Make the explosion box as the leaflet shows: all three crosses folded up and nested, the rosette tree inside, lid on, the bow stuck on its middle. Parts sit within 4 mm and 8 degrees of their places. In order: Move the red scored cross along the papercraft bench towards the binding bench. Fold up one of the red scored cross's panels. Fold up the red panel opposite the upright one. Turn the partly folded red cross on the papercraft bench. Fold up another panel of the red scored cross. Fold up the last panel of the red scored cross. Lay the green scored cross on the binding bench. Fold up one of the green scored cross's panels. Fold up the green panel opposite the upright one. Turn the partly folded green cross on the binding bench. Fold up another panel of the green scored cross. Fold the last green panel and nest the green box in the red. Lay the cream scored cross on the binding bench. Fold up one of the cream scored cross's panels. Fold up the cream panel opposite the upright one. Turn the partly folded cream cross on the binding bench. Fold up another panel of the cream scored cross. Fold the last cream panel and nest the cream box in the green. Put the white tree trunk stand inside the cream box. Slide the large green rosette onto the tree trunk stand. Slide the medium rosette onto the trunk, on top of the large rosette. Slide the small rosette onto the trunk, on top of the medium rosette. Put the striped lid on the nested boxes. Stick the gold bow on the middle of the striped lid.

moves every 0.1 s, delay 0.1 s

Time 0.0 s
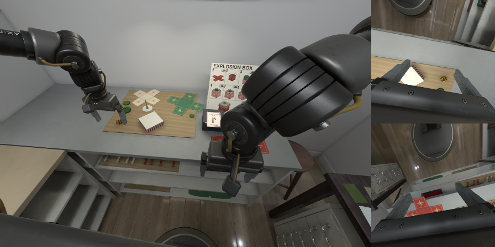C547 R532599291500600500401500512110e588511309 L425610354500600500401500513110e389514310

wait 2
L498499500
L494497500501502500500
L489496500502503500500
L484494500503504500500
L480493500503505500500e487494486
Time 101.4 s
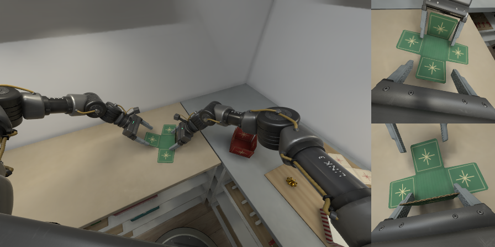C547 R485655362433574500500500600099e570577318 L457646362567575500501499400096e382558316

L479519501
L484515501
L490509501
hold
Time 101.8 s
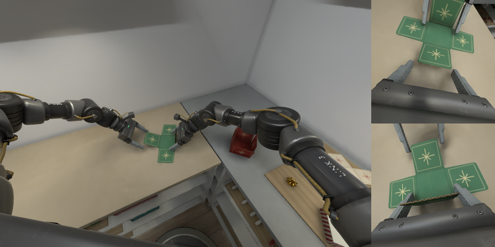C547 R485655362433574500500500600099e571577318 L450653362567574500501499400096e381562314

L499501500
hold
L500500500500500500462
hold
hold
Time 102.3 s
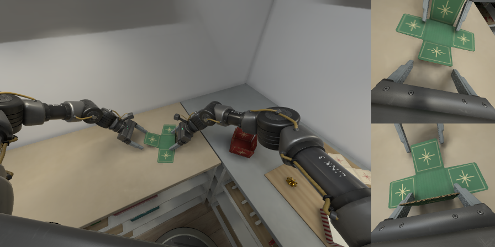C547 R485655362433574500500500600099e571577318 L449654362567574500501499400096e381562314

hold
hold
hold
L504495501
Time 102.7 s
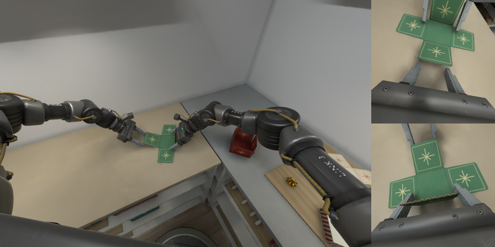C547 R485655362433574500500500600099e571577318 L449654362567574500501499400058e381562314

L510484501
L518475501
L523474500
L529481500
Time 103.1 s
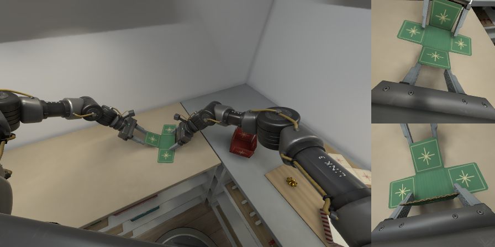C547 R485655362433574500500500600099e571577318 L452648362567574500501499400058e381560314

L532490500
L534498500
L533504501e519503514
L530509500
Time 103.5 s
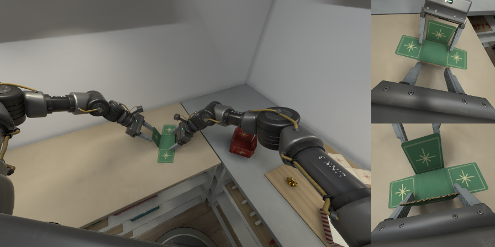C547 R485655362433574500500500600099e571577318 L464643362567575500501499400058e385558317

L526512500
L521514500
L516515501
L511516501
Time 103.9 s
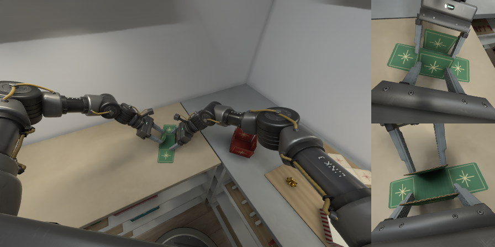C547 R485655362433574500500500600099e570577318 L474647362567574500501499400058e391561322

L507517500
L503514500
L501508500
hold
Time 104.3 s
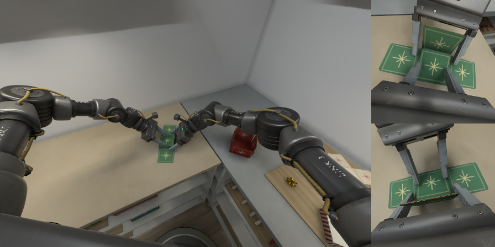C547 R485655362433574500500500600099e570577318 L477653362567574500501499400058e395565324

hold
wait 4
L497496500
L491487500
L482481501
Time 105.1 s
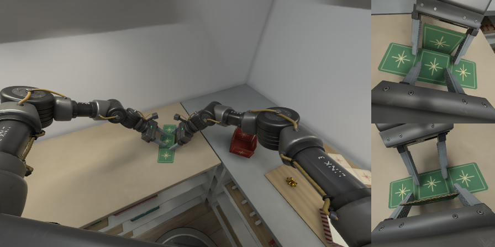C547 R485655362433574500500500600099e570577318 L477653362567574500501500400058e394565323

L473482501
L470490501
L472498501
R502501500 L479495501500500500482
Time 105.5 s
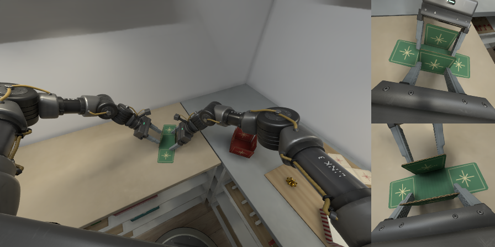C547 R485655362433574500500500600099e571577318 L469647362567574500501500400058e388561320

R504495500 L487482500
R514490500499499500497 L494469500
R529485500 L499465500
R543488499 L500472500
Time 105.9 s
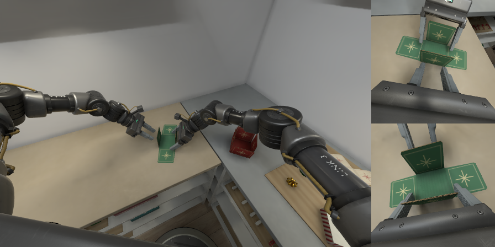C547 R487653361433575500500500600099e573576318 L463641362567574501501500400040e384557316

R548495499 L501485500
R538502499
R520503500
hold
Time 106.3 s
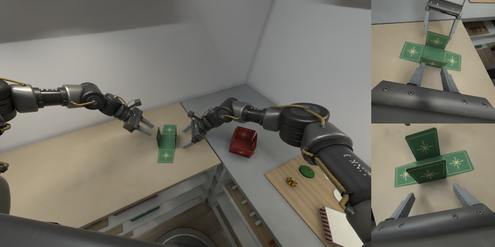C547 R502651362433574499499500600096e587573317 L462634362567574500501500400040e381553315

hold
hold
hold
hold
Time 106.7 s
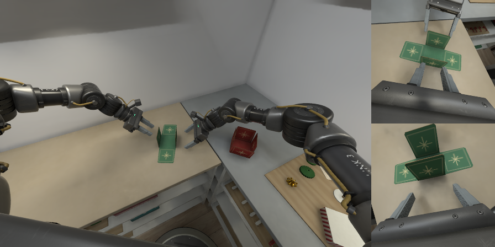C547 R504651362433574499499501600096e588573317 L462634362567574500501500400040e382553315

L501500499
Le501496501
hold
hold
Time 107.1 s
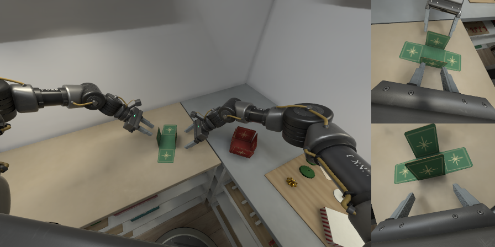C547 R504651362433574499499501600096e588573317 L463634362567574500501500400040e382553315

hold
hold
L501499499500491503500
L503498497499481506500
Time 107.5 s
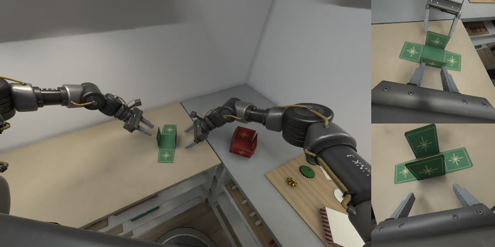C547 R504651362433574499499501600096e588573317 L463634362567574501501500400040e382552315

L504496495498470509500
L504496494497464511500
L505496494496460512500
L506496494494459511497e525482518
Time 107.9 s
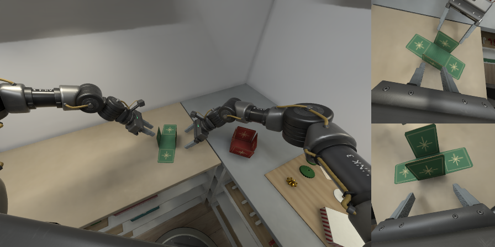C547 R504651362433574499499501600096e588573317 L464633360552582522541499409040e380550313

L506496495493459510500e537478525
L505497495491459510500
L505498495490459509500
L505499495489459507500
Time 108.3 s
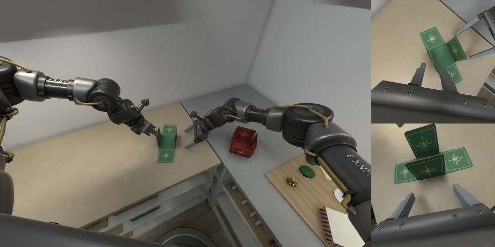C547 R504651362433574499499501600096e588573317 L466632358525590535582499443037e391543321

L505503495488458505500
L505507495488461504500
L504517495491472503500e536503513
L503523497495485502500
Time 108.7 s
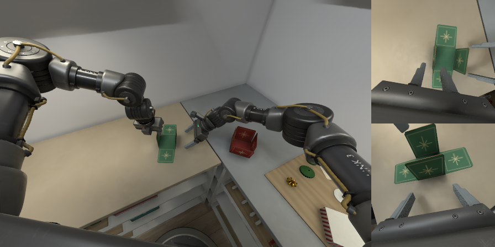C547 R504651362433574499499501600096e588573317 L468633356504596528600499492037e410539330

L501519499
L500509500500499500463
hold
hold
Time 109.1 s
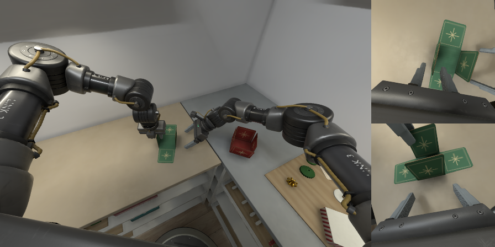C547 R504651362433574499499501600096e588573317 L469639356500597526600500500037e416542332

hold
hold
hold
L500500500500501500500
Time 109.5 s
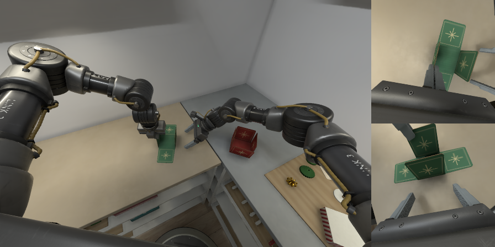C547 R504651362433574499499501600096e588573317 L469639356500597526600500499001e416542332

R502500500 L501499503500509500500
R503500500500499500500 L501499507500519500500
R505500500500498500500 L501499511500529500500
R505500500 L502500513500536500500
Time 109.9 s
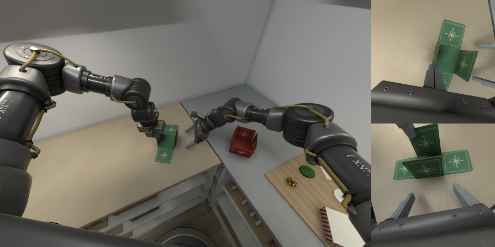C547 R504651362433574498498501600096e588573317 L469639358504597525599500484000e414542332

R506500500500498500500 L504500516500541499500e486499495
R507500500500497500500 L506500517500544499500
R507500501500497500500 L509499518500546500500
R507500501500497500500 L512500516500546500500
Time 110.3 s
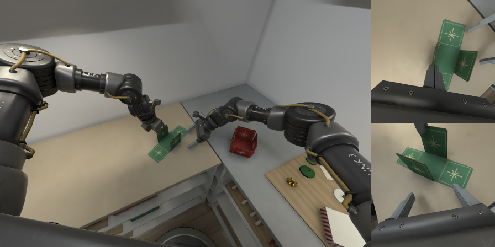C547 R507651362433574496495501600096e589572317 L470639364517597519576499435000e409542330

R506500500 L515500515500544500500
R507500500500498500500 L515500512500540499500
R505499500500498500500 L515500509500535500500
R505499500500498500500 L513501507500528500500
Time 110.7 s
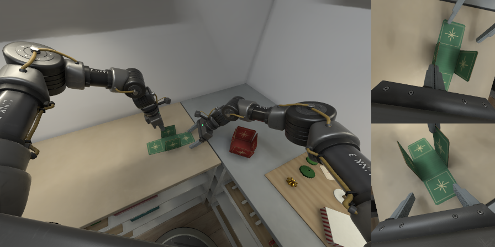C547 R509651362433574494492501600096e589572317 L476639369525597507530499405000e413542332

R502500500 L508501504500517500500
hold
L500501500
hold
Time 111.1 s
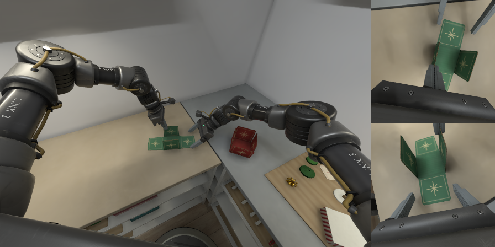C547 R510651362434574493491501600096e589571317 L478639371526597502510499400000e419541333

hold
R499506501
R498511501
R498513501
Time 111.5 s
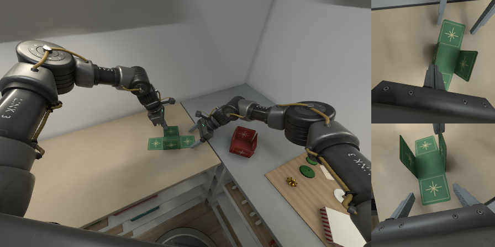C547 R510652362434574493491501600096e589571318 L478639371526597502510499400000e419542333

R499509501
R500506500
hold
hold
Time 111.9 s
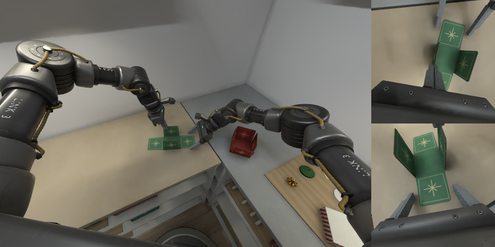C547 R509655363433574494491500600096e587574317 L478639371526597502510499400000e419542333

hold
R500502500499500499470
hold
hold
hold
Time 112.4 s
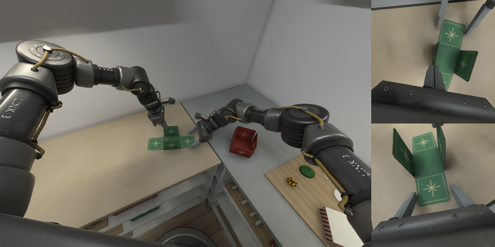C547 R509655363434575494491500600079e587574317 L478639371526597502510499401000e419542333

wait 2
R500500498 L500501500500501500500
R500495498
R498489498
R496482499
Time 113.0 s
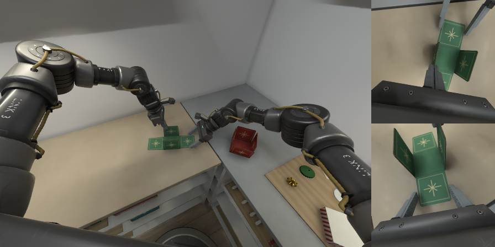C547 R510655363434575494492501600078e587573317 L478639371526597502510499400000e419542333

R492478499
R487475499
R481476498
R474478498
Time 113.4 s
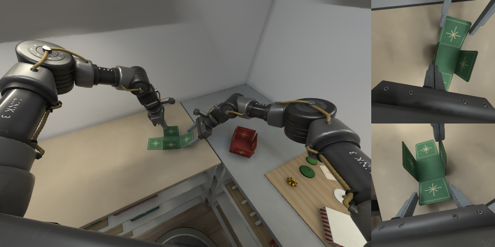C547 R507647362434575494491501600078e588569318 L478639371526597502509499400000e419542333

R482488498
R501502500
R515511501500500501518
R514509502
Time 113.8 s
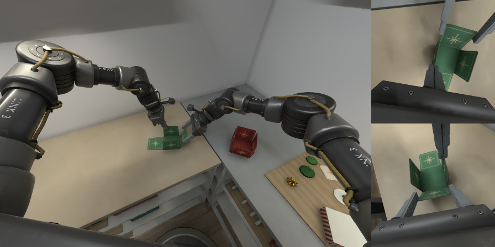C547 R502642362434575493491501600078e586566319 L478639371526597502509499400000e419542333

R506504501
hold
R504505500
R512512501
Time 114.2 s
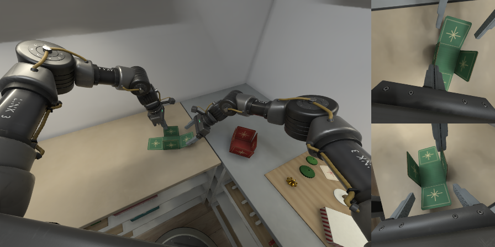C547 R505644362434574494491501600096e587567318 L478639371526597502509499400000e419542333

R521519502
R524522502
R521519502
R516515501
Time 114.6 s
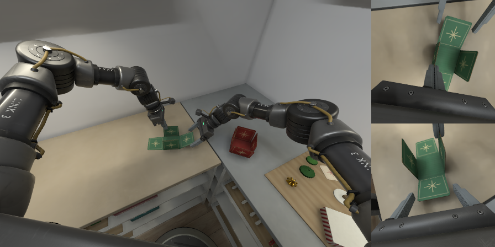C547 R511650363434574493491501600096e590570317 L478639371526597502509499400000e419542333

R509509501
R504504500
hold
hold
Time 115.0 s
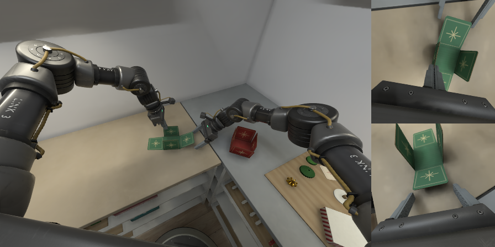C547 R516654363434574493491501600096e591573317 L478639371526597502509499400000e419542333

R500499500500500500460
R500499500500500500460
R500500501500500500460
R500500501500500500460
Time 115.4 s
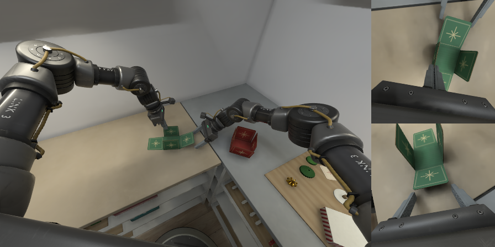C547 R516654363434574493491501600080e591573317 L478639371526597502509499400000e419542333

R500500500500500500467
hold
hold
hold
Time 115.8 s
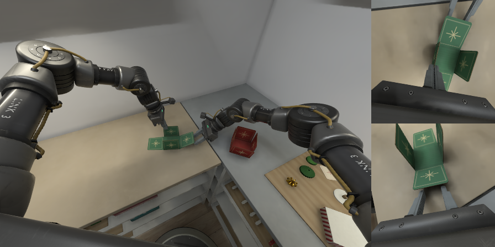C547 R516654363434574494491501600040e591573317 L478639371526597502509499400000e419542333

R496494500
R490483500
R482475499
R476474498
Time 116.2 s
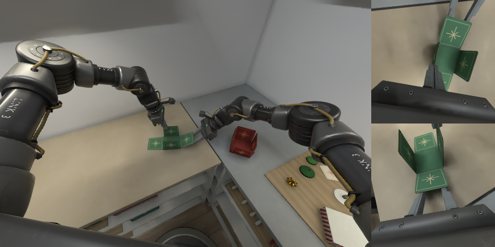C547 R513650363433574494491500600040e591571317 L478639371526597502509499400000e419541333

R472481497
R468489497
R467498497
R467504497
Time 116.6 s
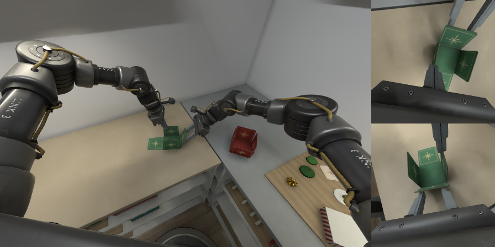C547 R502644362434575494491501600040e587567319 L478639371526597502509499400000e419542333

R470509498
R474512498
R479514499
R484514499
